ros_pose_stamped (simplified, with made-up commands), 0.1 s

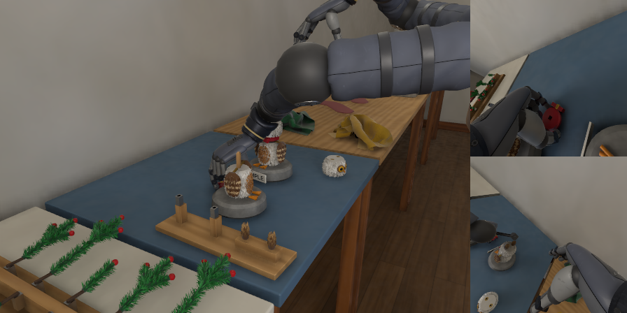R 479 -172 320, 0 0 -100, 100 0 0, 96, tips 15 -12 123, 21 106 124, 4 106 125, -13 107 122, -28 104 102. L 628 78 15, 0 0 -100, -84 -54 0, 31, tips 15 -15 124, 15 -78 125, 7 -44 74, -10 -40 66, -21 -39 59. Base. Camera 245 855 410, 40 -85 -35, -91 -42 -1
right_pose: {position: {x: 0.4789, y: -0.1719, z: 0.3197}, orientation: {x: -0.707, y: -0.707, z: 0.000, w: 0.000}}
right_gripper: {position: 0.0960}
right_thumb: {thumb_x: 0.0149, thumb_y: -0.0120, thumb_z: 0.1231}
right_index: {index_x: 0.0211, index_y: 0.1056, index_z: 0.1242}
right_middle: {middle_x: 0.0039, middle_y: 0.1063, middle_z: 0.1253}
right_ring: {ring_x: -0.0126, ring_y: 0.1067, ring_z: 0.1216}
right_little: {little_x: -0.0282, little_y: 0.1044, little_z: 0.1022}
left_pose: {position: {x: 0.6278, y: 0.0784, z: 0.0146}, orientation: {x: -0.879, y: 0.478, z: -0.001, w: 0.002}}
left_gripper: {position: 0.0306}
left_thumb: {thumb_x: 0.0149, thumb_y: -0.0155, thumb_z: 0.1243}
left_index: {index_x: 0.0149, index_y: -0.0782, index_z: 0.1254}
left_middle: {middle_x: 0.0067, middle_y: -0.0438, middle_z: 0.0741}
left_ring: {ring_x: -0.0099, ring_y: -0.0404, ring_z: 0.0657}
left_little: {little_x: -0.0210, little_y: -0.0395, little_z: 0.0590}
base: {forward: 0.0000, left: 0.0000, turn_left: 0.000}

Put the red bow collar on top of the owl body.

right_pose: {position: {x: 0.4795, y: -0.1717, z: 0.3195}, orientation: {x: -0.707, y: -0.707, z: 0.000, w: 0.000}}
left_pose: {position: {x: 0.6277, y: 0.0788, z: 0.0127}, orientation: {x: -0.879, y: 0.477, z: 0.000, w: 0.001}}
left_gripper: {position: 0.0133}
left_thumb: {thumb_x: 0.0158, thumb_y: -0.0241, thumb_z: 0.1230}
left_index: {index_x: 0.0161, index_y: -0.0683, index_z: 0.1241}
left_middle: {middle_x: 0.0066, middle_y: -0.0438, middle_z: 0.0720}
left_ring: {ring_x: -0.0099, ring_y: -0.0404, ring_z: 0.0637}
left_little: {little_x: -0.0210, little_y: -0.0395, little_z: 0.0570}
